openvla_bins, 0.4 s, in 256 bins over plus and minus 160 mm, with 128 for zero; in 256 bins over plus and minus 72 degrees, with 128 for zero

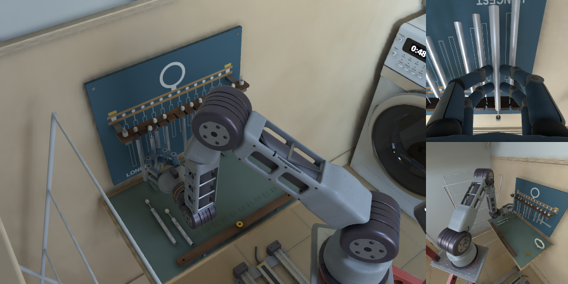R -180 50 1296, -56 -58 58, -83 40 -39, 9, tips 19 -13 145, 18 12 145, -18 12 145, -18 -13 145. Base. Camera 1165, -1 -70 -71

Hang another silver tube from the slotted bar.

126 126 130 128 128 128 0 128 128 128 128 128 128 128 128 128 128 128 128 128 128 128
